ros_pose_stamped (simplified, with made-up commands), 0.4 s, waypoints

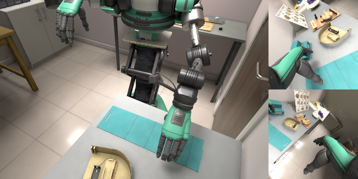R 477 -144 1141, 0 0 -100, 100 0 0, 96, tips 15 -12 123, 21 106 124, 4 106 125, -13 107 122, -28 104 102. L 664 261 921, -11 -6 -99, -99 2 11, 96, tips 15 12 123, 21 -106 124, 4 -106 125, -12 -107 122, -28 -104 102. Base. Camera 974 257 1405, -70 -24 -67, -34 94 1
right_pose: {position: {x: 0.4772, y: -0.1443, z: 1.1413}, orientation: {x: -0.707, y: -0.707, z: 0.000, w: 0.002}}
right_gripper: {position: 0.0960}
right_thumb: {thumb_x: 0.0149, thumb_y: -0.0120, thumb_z: 0.1231}
right_index: {index_x: 0.0211, index_y: 0.1056, index_z: 0.1242}
right_middle: {middle_x: 0.0039, middle_y: 0.1063, middle_z: 0.1253}
right_ring: {ring_x: -0.0126, ring_y: 0.1067, ring_z: 0.1216}
right_little: {little_x: -0.0282, little_y: 0.1044, little_z: 0.1022}
left_pose: {position: {x: 0.6639, y: 0.2607, z: 0.9209}, orientation: {x: 0.698, y: -0.713, z: -0.019, w: 0.061}}
left_gripper: {position: 0.0960}
left_thumb: {thumb_x: 0.0151, thumb_y: 0.0120, thumb_z: 0.1231}
left_index: {index_x: 0.0211, index_y: -0.1057, index_z: 0.1242}
left_middle: {middle_x: 0.0040, middle_y: -0.1062, middle_z: 0.1253}
left_ring: {ring_x: -0.0125, ring_y: -0.1069, ring_z: 0.1215}
left_little: {little_x: -0.0281, little_y: -0.1044, little_z: 0.1022}
base: {forward: 0.0000, left: 0.0000, turn_left: 0.000}

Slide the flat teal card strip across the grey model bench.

right_pose: {position: {x: 0.4759, y: -0.1435, z: 1.1420}, orientation: {x: -0.707, y: -0.707, z: 0.000, w: 0.000}}
left_pose: {position: {x: 0.6629, y: 0.2613, z: 0.9215}, orientation: {x: 0.698, y: -0.713, z: -0.018, w: 0.060}}
base: {forward: -0.0556, left: 0.0599, turn_left: -0.050}
